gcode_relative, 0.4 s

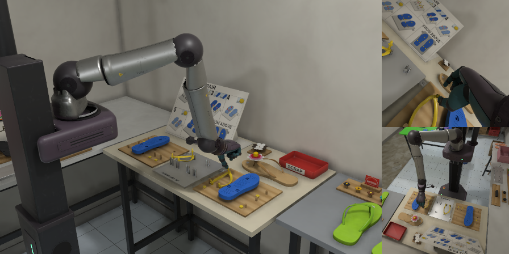R 582 -161 68, 32 5 -95, 91 26 32, 16, tips 15 25 125, 15 69 125, 6 44 74, -10 40 66, -21 39 59. Base. Camera -463 -1082 800, 63 68 -38, 73 -69 -3

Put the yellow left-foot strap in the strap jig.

G91 G1 X2.9 Y0.0 Z-20.2 A-0.7 B-0.3 C-1.4 S16.0
